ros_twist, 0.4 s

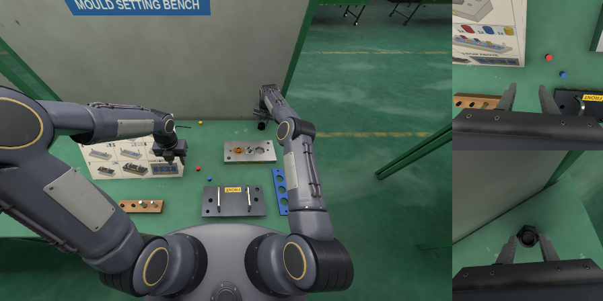R 730 -208 45, 13 -6 -99, -43 -91 0, 41. L 402 199 151, 0 0 -100, 0 -100 0, 41. Base. Head 0 54. Camera 47 0 731, 58 0 -82, 0 -100 0

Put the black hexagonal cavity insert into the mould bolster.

right_twist: {linear: {x: 0.001, y: 0.001, z: -0.016}, angular: {x: 0.00, y: 0.01, z: -0.01}}
right_gripper: {position: 0.001}
left_twist: {linear: {x: 0.000, y: 0.000, z: 0.000}, angular: {x: 0.00, y: 0.00, z: 0.00}}
left_gripper: {position: 0.041}
cmd_vel: {linear: {x: 0.000, y: 0.000}, angular: {z: 0.000}}
head: {pan: 0.00, tilt: 0.00}
